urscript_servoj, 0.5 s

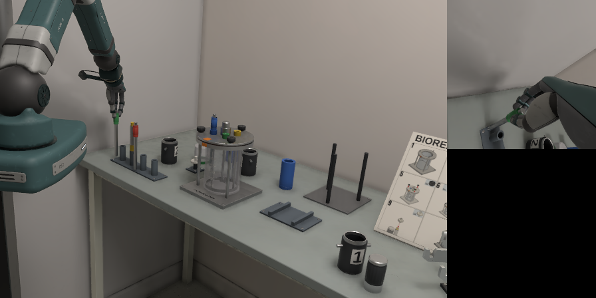R joints -86 36 103 4 0, 91 605 172, 0 1 -100, 8 100 1, 9, tips 15 34 124, 24 57 126, 6 59 125. Torso joints 663. Base. Camera 533 -933 596, -4 95 -32, 100 6 7
servoj([-1.4948, 0.6212, 1.7976, 0.0705, 0.0030])
rq_move(231)
set_thumb([0.015, 0.034, 0.124])
set_index([0.024, 0.057, 0.126])
set_middle([0.006, 0.059, 0.125])
set_torso([0.663])
set_base([0.000, 0.000, 0.0000])

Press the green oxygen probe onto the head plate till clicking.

servoj([-1.4760, 0.4246, 1.7660, 0.2966, -0.0018])
rq_move(255)
set_thumb([0.016, 0.052, 0.118])
set_index([0.022, 0.049, 0.123])
set_middle([0.006, 0.049, 0.121])
set_base([0.000, 0.000, -0.0004])
